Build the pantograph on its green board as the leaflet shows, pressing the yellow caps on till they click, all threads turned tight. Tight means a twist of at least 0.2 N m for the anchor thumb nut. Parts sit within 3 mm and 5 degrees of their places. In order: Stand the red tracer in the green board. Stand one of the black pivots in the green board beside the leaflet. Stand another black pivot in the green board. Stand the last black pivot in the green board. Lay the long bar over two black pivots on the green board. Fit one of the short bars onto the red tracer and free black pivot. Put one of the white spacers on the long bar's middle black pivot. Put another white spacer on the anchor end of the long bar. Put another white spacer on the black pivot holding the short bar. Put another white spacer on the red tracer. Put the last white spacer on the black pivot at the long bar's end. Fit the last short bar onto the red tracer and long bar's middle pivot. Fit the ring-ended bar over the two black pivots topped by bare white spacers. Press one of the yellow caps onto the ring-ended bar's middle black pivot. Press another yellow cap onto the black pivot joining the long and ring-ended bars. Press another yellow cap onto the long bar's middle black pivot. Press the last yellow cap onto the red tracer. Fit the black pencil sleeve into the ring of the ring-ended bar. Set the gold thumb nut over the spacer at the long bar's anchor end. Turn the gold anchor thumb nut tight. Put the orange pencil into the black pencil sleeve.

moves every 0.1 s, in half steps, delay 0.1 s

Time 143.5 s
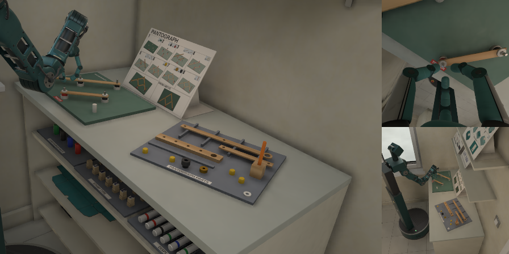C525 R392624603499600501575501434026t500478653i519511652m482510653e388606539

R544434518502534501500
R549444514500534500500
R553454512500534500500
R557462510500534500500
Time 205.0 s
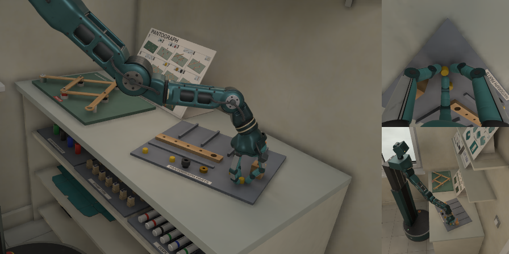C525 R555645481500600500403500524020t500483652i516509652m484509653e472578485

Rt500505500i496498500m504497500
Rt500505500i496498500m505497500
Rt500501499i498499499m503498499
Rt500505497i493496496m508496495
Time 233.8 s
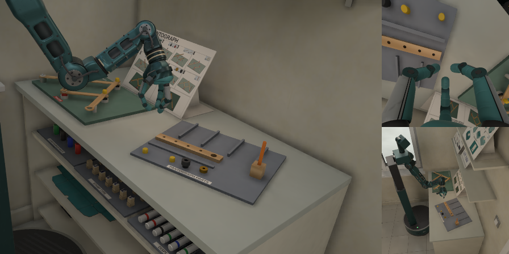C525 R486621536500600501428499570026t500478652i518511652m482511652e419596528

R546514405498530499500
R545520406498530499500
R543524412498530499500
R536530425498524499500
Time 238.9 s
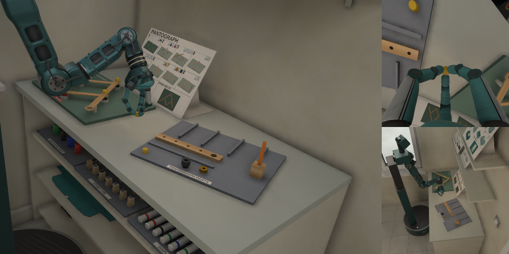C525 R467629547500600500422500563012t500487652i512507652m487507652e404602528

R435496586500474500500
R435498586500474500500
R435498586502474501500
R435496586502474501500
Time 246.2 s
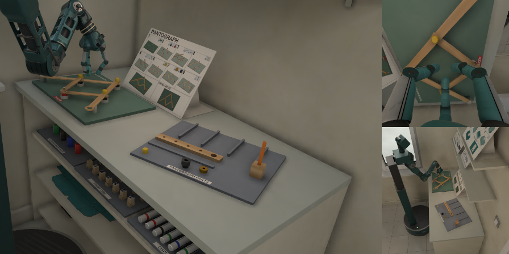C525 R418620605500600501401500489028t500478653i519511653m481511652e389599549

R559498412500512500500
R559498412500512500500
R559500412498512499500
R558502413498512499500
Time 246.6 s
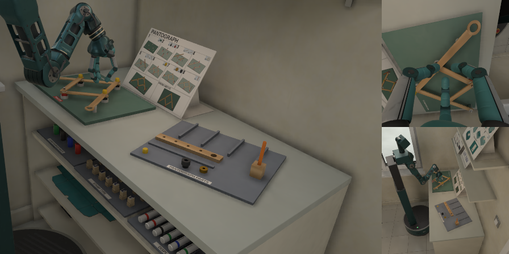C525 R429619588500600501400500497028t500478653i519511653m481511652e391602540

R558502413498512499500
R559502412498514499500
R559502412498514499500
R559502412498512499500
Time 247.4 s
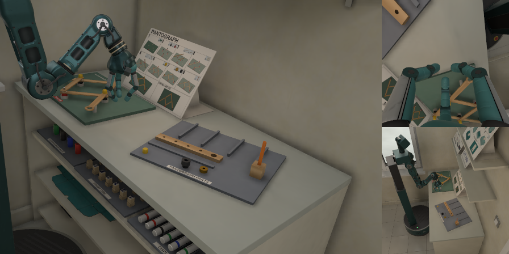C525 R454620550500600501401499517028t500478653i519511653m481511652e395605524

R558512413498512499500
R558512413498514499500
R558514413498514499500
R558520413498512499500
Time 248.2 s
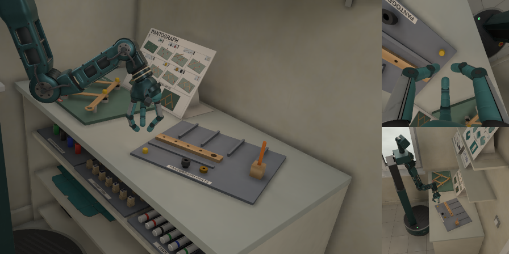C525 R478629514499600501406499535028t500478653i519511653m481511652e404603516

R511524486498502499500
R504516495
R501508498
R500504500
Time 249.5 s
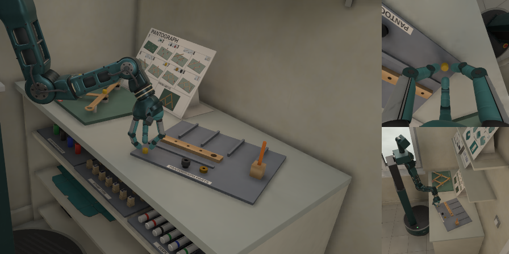C525 R480642511500600500407500537028t500478653i519511653m481511652e401604515

R498514499
R500504500
hold
Rt500504499i497498499m502499500
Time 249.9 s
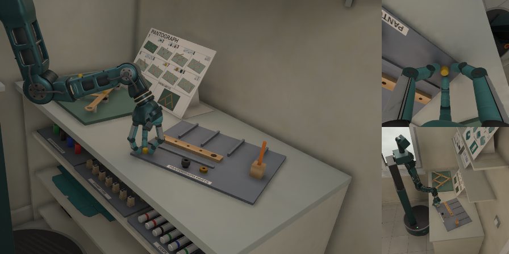C525 R480645510500600500407500537028t500478653i519511653m481511652e400604515

Rt500506499i495497499m504498500
Rt500505500i495497500m504498500
Rt500504500i496498500m504498500
Rt500504500i496498500m504498500
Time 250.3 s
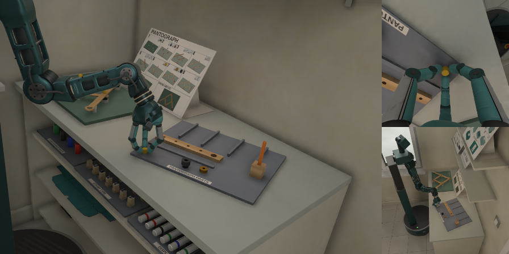C525 R480645510500600500407500537018t500484652i515509652m484509652e400604515

Rt500505500i495497500m504498500
Rt500501500i498499499m502499499
Rt500505497i493496495m507496495
Rt500509495i488493492m512493493
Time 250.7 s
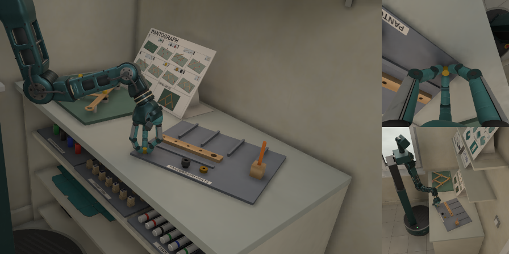C525 R480645510500600500407500537014t500485653i513508653m486508652e400604515

Rt500510494i487492492m513492492
hold
hold
R494478505500498500500
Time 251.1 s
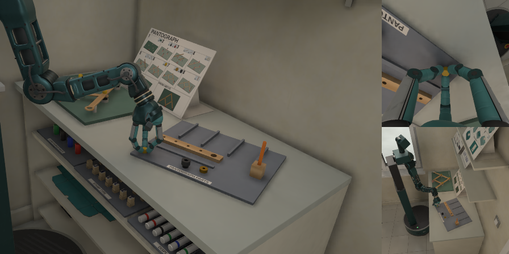C525 R480645510500600500407500537012t500486651i512507652m487508651e400604515

R485458516500496500500t500509496m512493494
R464450538500490500500
R444454558500484500500
R433462570500482500500
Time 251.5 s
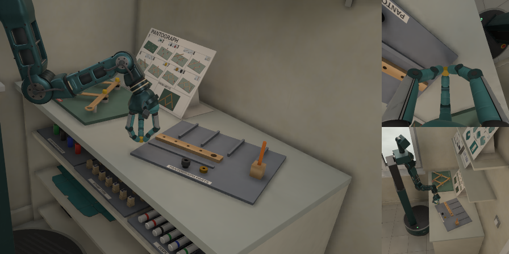C525 R475636516500600500405500531012t500486652i512507652m487508652e398605516

R428470576502480501500
R427476578502480501500
R427480578502480501500
R426484579500480503500
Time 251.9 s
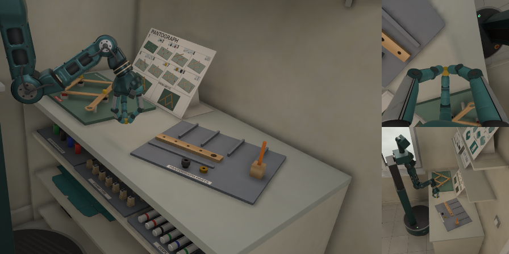C525 R459630532501600500401501517012t500486652i512507652m487508652e389606517

R426488579500480503500
R426490579502480501500
R424494578502480501500
R423494580502480501500
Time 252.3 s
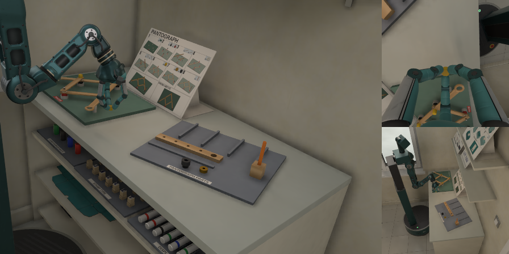C525 R443627549501600500400501502012t500486652i512507652m487508652e383606515

R423494580502480501500
R424494578502480501500
R422492577500480503500
R421492578500482503500
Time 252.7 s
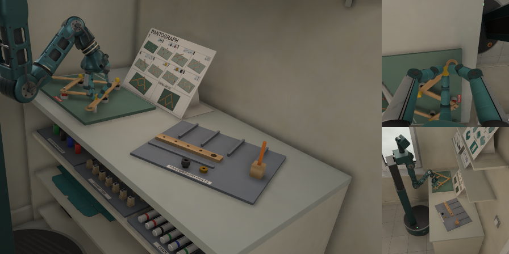C525 R424626568501600500401500485012t500486652i512507652m487508652e383606517

R420492577502482501500
R421494576502482501500
R419496574500482500500
R419498574499484502500
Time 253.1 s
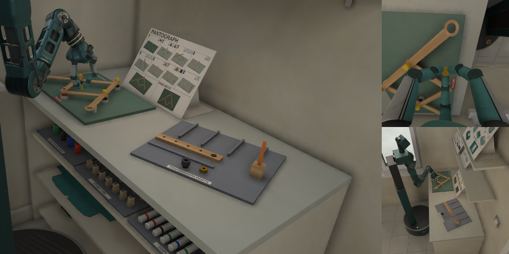C525 R407624585501600500404501472012t500486652i512507652m487508652e383605527

R420502573500484503500
R430508563502486501500
R444514551502488501500
R463518532500492503500
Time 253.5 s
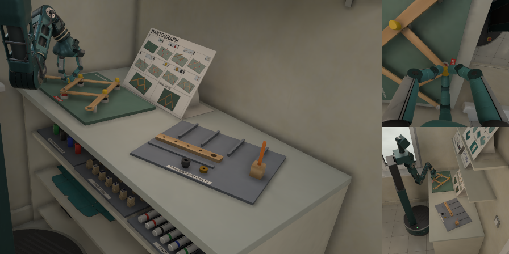C525 R393625597501600500407501463012t500486652i512507652m487508652e380604535

R480518517502496501500
R492514507502498501500
R499510502
hold
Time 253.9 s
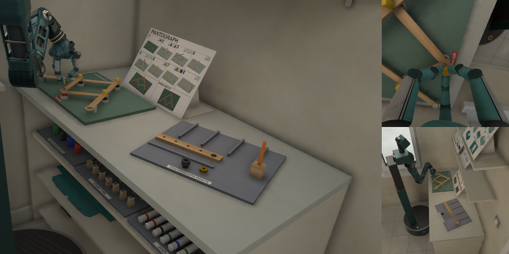C525 R388629601500600500408500460012t500486652i512507652m487508652e379603537

hold
R500500500
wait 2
R502502501
R504506501
R504510501
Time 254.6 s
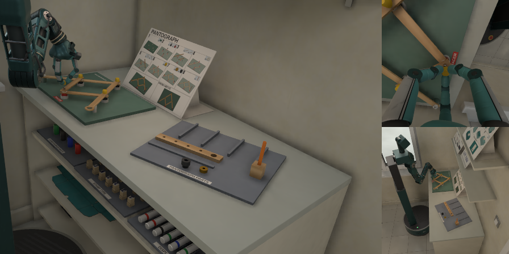C525 R389630601500600500408500460012t500486652i512507652m487508652e379603536

R503512500
R500510500
R500510500
R500512500
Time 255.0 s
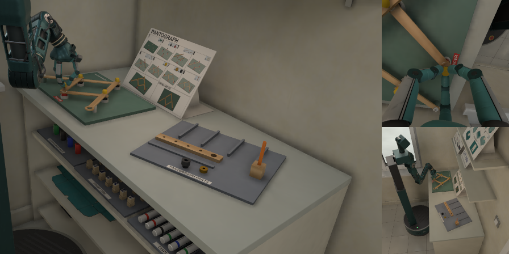C525 R389632601500600500408500460012t500486652i512507652m487508652e379604535

R500512500
R500510500
R500508500
hold
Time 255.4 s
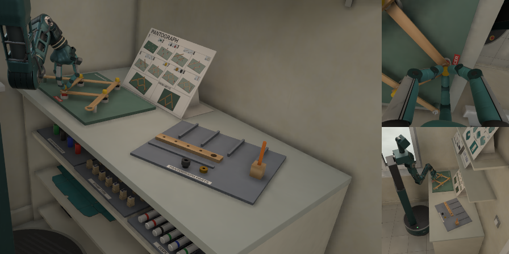C525 R389635601500600500408500460012t500486652i512507652m487508652e379604534

hold
Rt500513493i484490491m516490490
R500502500t500522486i473484480m527484479
R498506499t500530479i465479469m536479468
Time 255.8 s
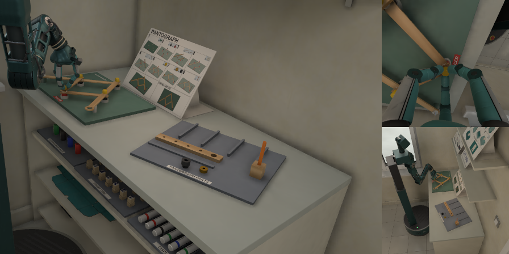C525 R389635601500600500408500460012t500487651i512507652m487508652e379604534

R497512498i465479468
R496516499
R496518499
R497518498
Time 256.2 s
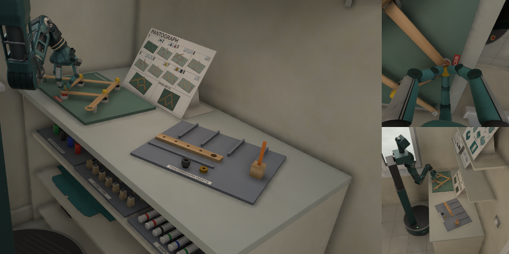C525 R389635601500600501408501460010t500488651i512507651m488507651e379604534

hold
hold
hold
R498508499
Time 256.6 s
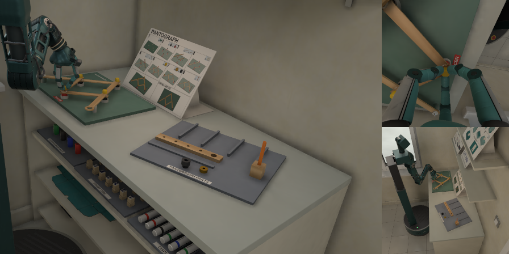C525 R389635601500600501408501460010t500488651i512507651m488507651e379604533

R502500501t500522486i472484478m528484478
Rt500508496i489494494m511494494
Rt500499500i500500501m501500500
R501502498t500499500i501500500m499500500
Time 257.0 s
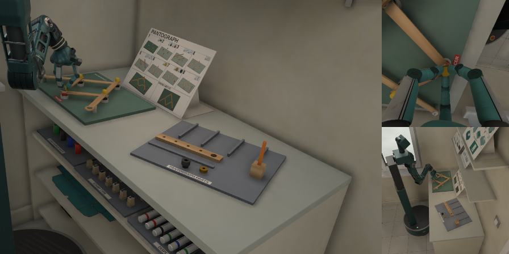C525 R389635601500600500408500460012t500487651i512507651m487508651e379604534

Rt500499500i501500500m499501500
Rt500498499i501501499m499501499
Rt500497499i502501499m498501499
Rt500497500
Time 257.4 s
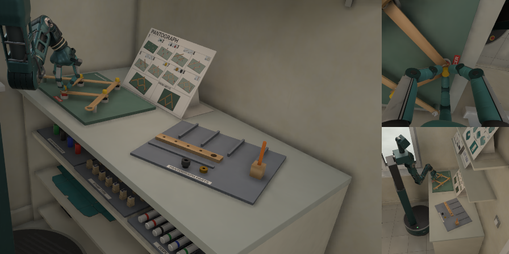C525 R389635601500600500408500460017t500484651i514508651m485509651e379604534

R500496500i503502500m498501500
R501478498t500492501i507504501m494504501
R508460493t500492501i507504501
R531450476500506500500t500493501i506503501m495503501
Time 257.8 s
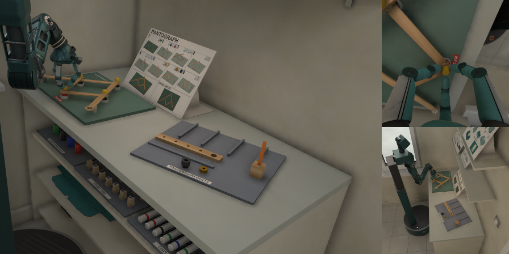C525 R390631600500600500408500460031t500476651i520512652m480512651e379604535

R555450456500512500500t500497501m497502501
R572462441500514500500
R580476433500516500500
R584486431500516500500
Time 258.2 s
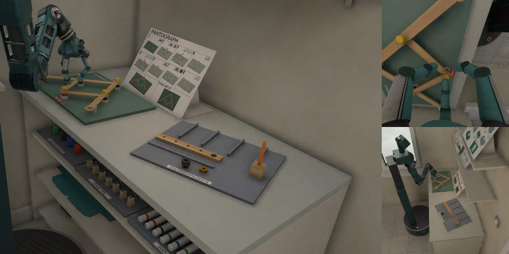C525 R402623590500600501405500468037t500473652i523513652m477513652e382604532

R584492431500516497500
R584496431500516497500
R586498429500518497500
R584498428500518500500
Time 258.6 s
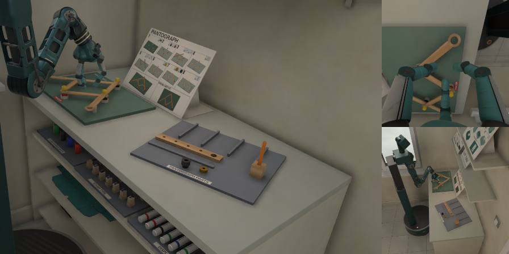C525 R423621573500600501402500482037t500473652i523513652m477513652e385606523

R583498430500518500500
R583498430498518499500
R584498431500518497500
R584500428498518499500
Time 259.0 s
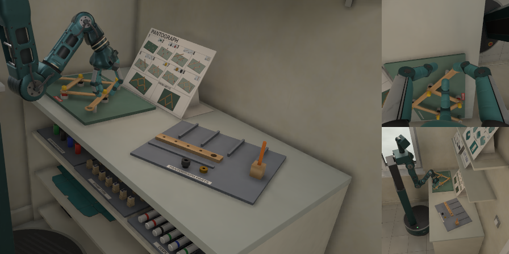C525 R439621559500600502400500494037t500473652i523513652m477513652e387606521

R584500428498518499500
R584498428498518499500
R584498428498518499500
R583498430498518499500
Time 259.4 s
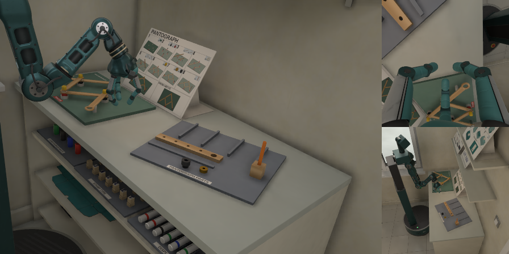C525 R457620544500600502400499508037t500473652i523513652m477513652e393605521

R583498430498518499500
R583500430498518499500
R584500428498518499500
R584502428498518499500
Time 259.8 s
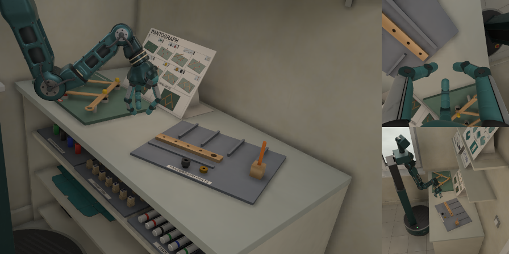C525 R475620528499600501402499521037t500473652i523513652m477513652e405603520

R583504430498518499500
R583506430498518499500
R583510430498518499500
R583514430500518497500
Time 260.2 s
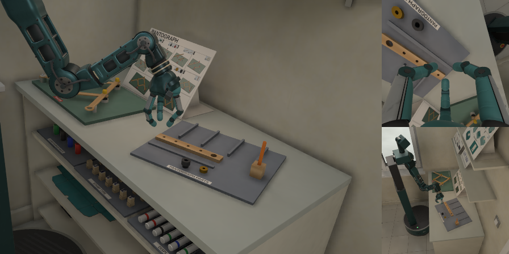C525 R493622512499600501406499534037t500473652i523513652m477513652e418598516

R579518432500518497500
R569526442498516499500
R556530455497512498500
R536530472497508498500
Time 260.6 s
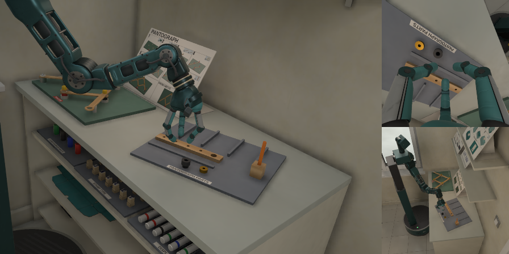C525 R509626498499600501411499546037t500473652i523513652m477513652e431591511

R518526489
R507518498
R503510500
R500504500
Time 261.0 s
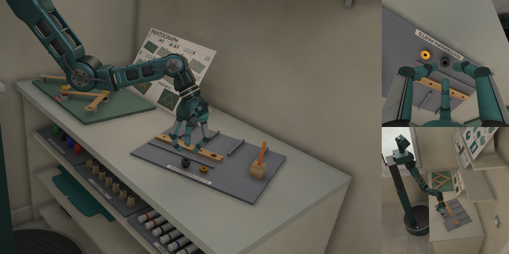C525 R513631495500600500412500548037t500473652i523513652m477513652e434588509

R499502502500502500500
hold
hold
hold
R500518500
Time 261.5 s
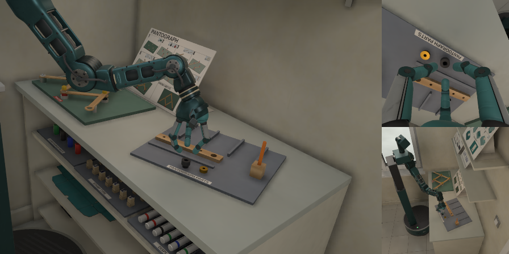C525 R513632495500600500413500548037t500473652i523513652m477513652e434589509

R500536500
R497540500
R500534500
R500530500
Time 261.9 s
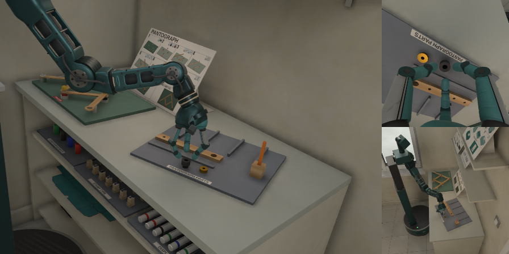C525 R513638495500600500413500548037t500473652i523513652m477513652e432589510

R500524500
R499516502
hold
hold
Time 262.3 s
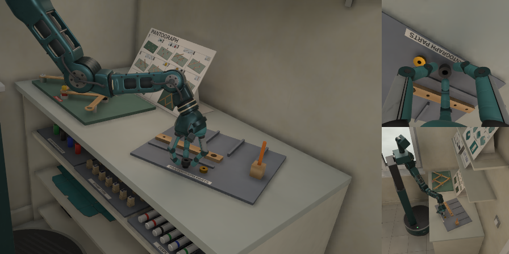C525 R513643495500600500413500548037t500473652i523513652m477513652e432590510

Rt500502500i498499500m502499500
Rt500505500i496498500m504498500
hold
Rt500505500i496498500m504498500
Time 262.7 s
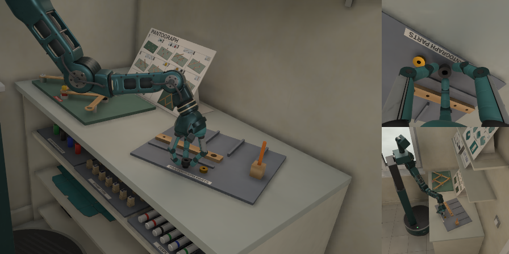C525 R513643495500600500413500548030t500477652i520512652m480512652e432590510

Rt500505500i496498500m504498500
Rt500505500i496498500m504498500
Rt500499500i501500500m502499500
Rt500503498i496498498m504498498
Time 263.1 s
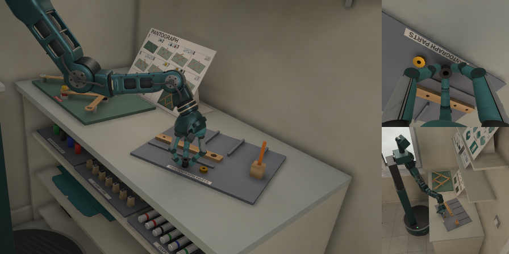C525 R513643495500600500413500548025t500481653i518511653m482511653e432590510

Rt500506497i491495496m508495496
Rt500508496i490494495m509495495
Rt500506498i493496497m507496497
Rt500505498
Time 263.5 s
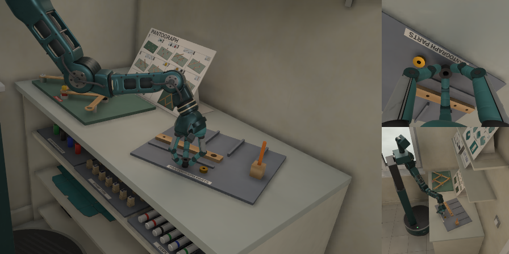C525 R513643495500600500413500548023t500481652i518510652m483510652e432590510

Ri493496497
hold
hold
R498480499
R496460502500498500500
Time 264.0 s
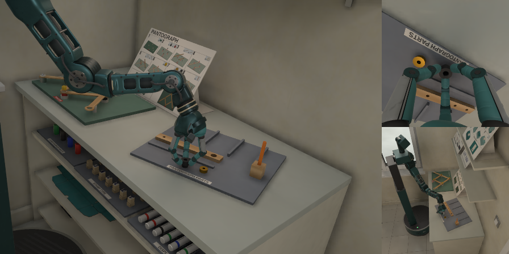C525 R513642495500600500413500548023t500481652i518510652m483510652e432590510

R478446516500496500500t500506498i492495496m508496496
R455442534500494500500
R434446551500490500500i491495496m509495496
R423454560502488501500t500507497i490494495m510495495
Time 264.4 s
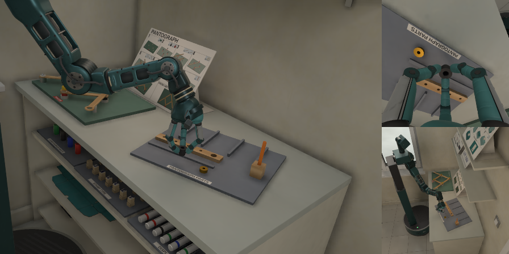C525 R506631500501600499411501545023t500481652i517510652m483510652e426594512

R415462564502486501500t500508497
R414468565500486503500
R414474565500486503500
R412480567500486503500
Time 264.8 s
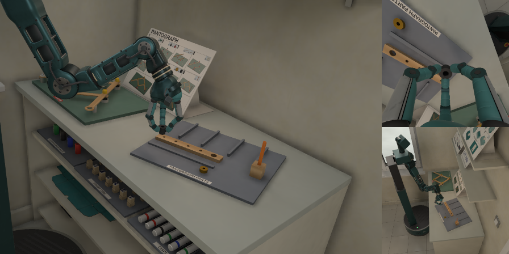C525 R488623514501600500407501536022t500481652i517510652m483510652e414600517

R410484567500486503500
R410488567502484501500
R411490568502484501500
R410492570500484503500
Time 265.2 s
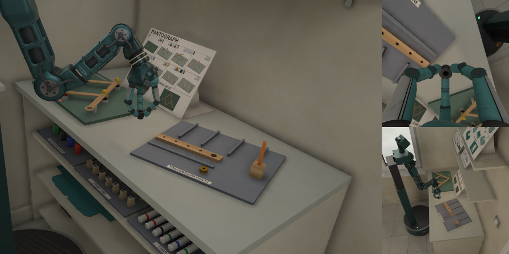C525 R471620526501600500404501527022t500482652i517510652m483510652e404603519

R411496568500484503500
R411500568502486501500
R411502568502486501500
R410504570500484503500
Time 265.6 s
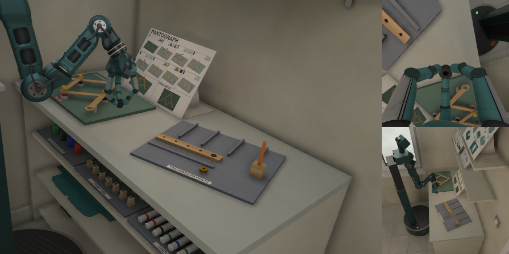C525 R452618541501600500401501515022t500482652i517510652m483510652e392605520

R411508568500484503500
R412514567502484501500
R423524560502486501500
R438530549500490500500
